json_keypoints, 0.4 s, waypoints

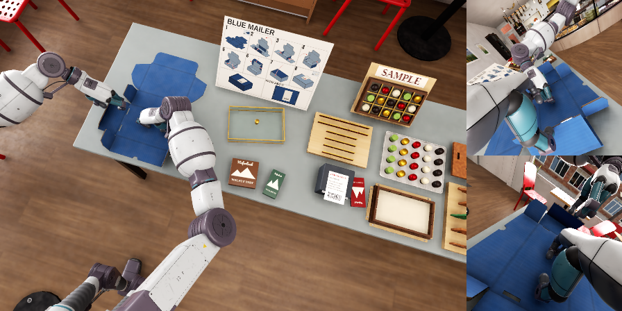R 733 8 800, -1 1 -100, -1 100 1, 23, tips 24 28 132, 25 89 133, 9 54 91. L 738 160 903, 1 -18 -98, -5 98 -18, 39, tips 24 -12 141, 25 -90 135, 9 -54 92. Base. Camera 377 -411 1936, 29 6 -96, 29 -96 2
{"right": {"points": [735.2, 6.7, 919.8, 733.6, -12.9, 799.6, 733.1, 29.8, 800.2], "thumb": [23.8, 28.3, 131.6], "index": [25.2, 88.6, 133.0], "middle": [8.8, 54.2, 91.2]}, "left": {"points": [737.3, 181.9, 1020.6, 736.6, 189.5, 897.2, 739.5, 131.3, 907.9], "thumb": [24.3, -12.4, 141.1], "index": [24.7, -90.2, 134.7], "middle": [8.9, -53.8, 92.3]}, "base": [0.0, 0.0, 0.000]}

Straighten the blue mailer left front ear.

{"right": {"points": [734.1, 4.8, 907.9, 732.5, -16.5, 787.7, 731.6, 28.3, 788.1], "thumb": [24.2, 26.9, 133.4], "index": [24.2, 90.4, 135.1], "middle": [8.8, 54.2, 90.7]}, "left": {"points": [672.4, 185.9, 1050.2, 684.4, 190.5, 928.1, 684.4, 140.0, 937.0], "thumb": [23.7, -20.9, 137.9], "index": [24.6, -90.3, 134.7], "middle": [8.9, -53.9, 92.5]}, "base": [0.0, 0.1, 0.000]}
